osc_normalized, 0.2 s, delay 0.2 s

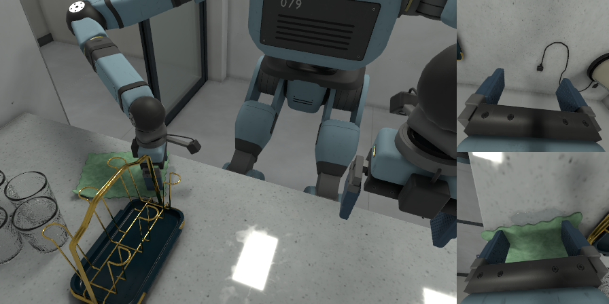R 536 -276 15, 0 0 -100, 92 40 0, 94. L 712 186 282, 0 0 -100, 0 100 0, 94. Camera 996 75 582, -70 -25 -67, -35 94 3

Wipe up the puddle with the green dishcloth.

[0.009, 0.114, 0.000, -0.001, -0.010, -0.205, -1.00, 0.000, 0.000, 0.000, 0.000, 0.000, 0.000, -1.00]
